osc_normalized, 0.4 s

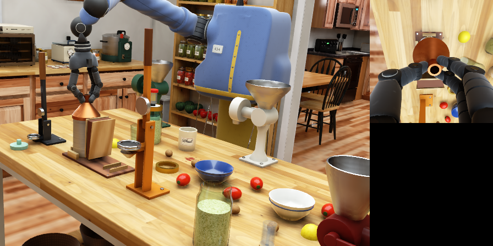R 974 -142 241, -7 4 -100, -98 21 7, 12, tips 0 -16 175, 15 20 178, -15 15 177. Base. Camera 2102 1063 591, -81 -53 -25, -57 82 8

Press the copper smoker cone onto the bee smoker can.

[-0.002, 0.042, 0.215, 0.000, 0.000, 0.000, 1.00, 0.000, 0.000, 0.000, 0.000, 0.000, 0.000, 0.000, 0.000, 0.000, 0.000, 0.000, 0.000]
